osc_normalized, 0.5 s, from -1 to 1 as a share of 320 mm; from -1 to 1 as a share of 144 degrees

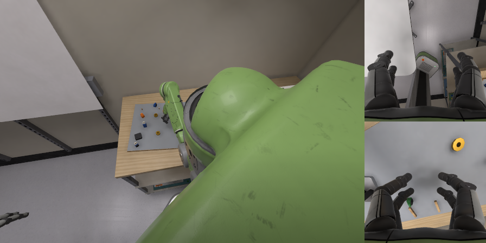R 395 -434 90, -1 -1 -100, 95 32 -1, 53, tips 19 -34 147, 18 34 147, -18 34 147, -18 -34 147. L 515 322 202, 0 0 -100, 52 -85 0, 126, tips 18 74 147, 18 -74 147, -18 -74 147, -18 74 147. Base. Head -56 55. Camera 73 -61 785, 32 -47 -82, -83 -56 0

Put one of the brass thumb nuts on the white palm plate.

[0.182, 0.238, -0.081, 0.001, 0.002, 0.201, 0.16, 0.000, 0.000, 0.000, 0.000, 0.000, 0.000, 0.000, 0.000, 0.000, 0.000, 0.000, 0.000, 0.000, 0.001, 0.000, 0.000, 0.000, 0.000, -1.00, 0.000, 0.000, 0.000, 0.000, 0.000, 0.000, 0.000, 0.000, 0.000, 0.000, 0.000, 0.000, 0.000, 0.000, 0.000, 0.000, 0.000]
